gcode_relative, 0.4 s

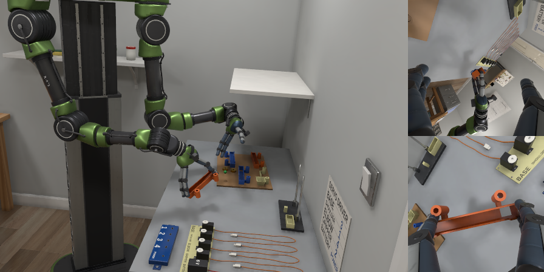R 426 308 917, 34 38 -86, 24 -92 -31, 126, tips 0 -77 144, 12 76 146, -12 79 144. L 309 497 990, 60 -45 -66, 78 14 62, 126, tips 0 88 138, 12 -87 138, -12 -87 138. Base. Camera 1577 -265 1556, -84 42 -33, 43 90 5

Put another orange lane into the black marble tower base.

T1 G91 G1 X-13.1 Y17.0 Z-51.2 A-11.8 B-5.4 C-6.5 S122.9
T2 G91 G1 X-35.9 Y78.7 Z-19.4 A23.4 B-4.8 C12.5 S126.1
